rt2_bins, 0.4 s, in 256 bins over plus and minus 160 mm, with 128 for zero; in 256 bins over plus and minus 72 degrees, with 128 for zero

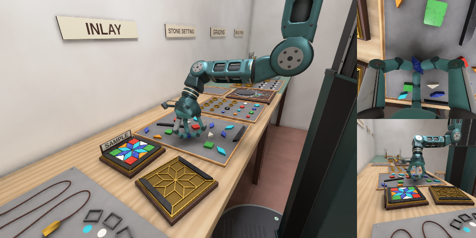R 358 -19 19, 0 0 -100, -58 -82 0, 20, tips 0 -18 136, 17 10 137, -15 9 137. Base. Camera 225 534 352, 27 -87 -41, -96 -27 -5

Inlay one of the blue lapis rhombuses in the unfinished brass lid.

0 142 169 143 126 130 132 246 128 128 128 128 128 128 128 128 128 128 128 128
